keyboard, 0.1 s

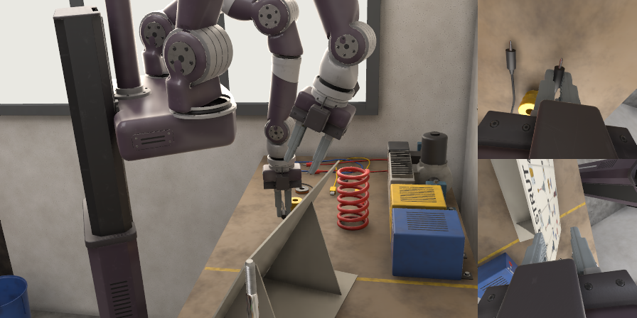R 91 349 916, -36 92 15, -84 -39 37, 38. L 74 626 1281, 0 100 0, -100 0 5, 12. Base. Camera 1450, -2 35 94, 100 7 0

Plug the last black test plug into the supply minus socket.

R> d4 f1 w23 k1 q1 l1 L> a1 r6 w2 x12
